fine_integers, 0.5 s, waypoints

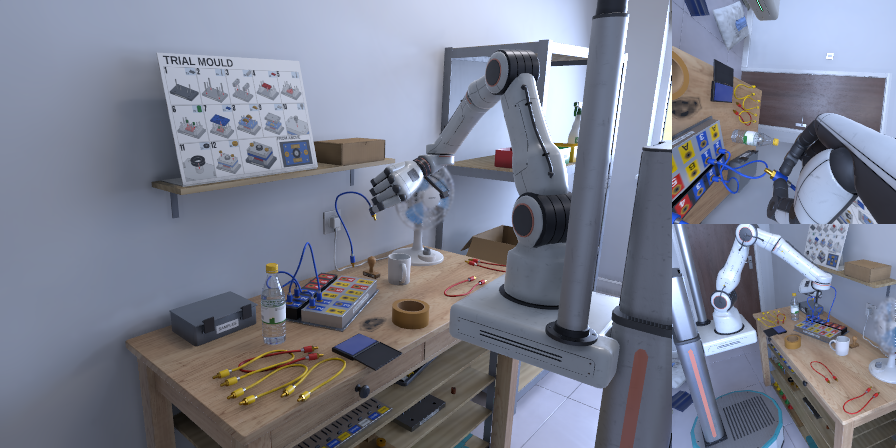R 593 -51 307, 69 45 -57, -51 86 7, 0, tips 27 48 156, 26 76 158, 9 64 89, -14 62 79, -31 60 72. Base. Camera -311 1085 641, 65 -71 -25, -74 -67 0
59347,-5075,30704,-5469,21333,3745,45,2681,4823,15562,2618,7577,15764,934,6420,8899,-1416,6181,7891,-3114,5963,7178,0,0,0

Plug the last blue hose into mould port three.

59362,-5075,30748,-5463,21354,3724,0,2881,8123,13462,3321,4762,13760,933,6420,8825,-1440,6233,7808,-3042,5957,7218,-1,4,-3
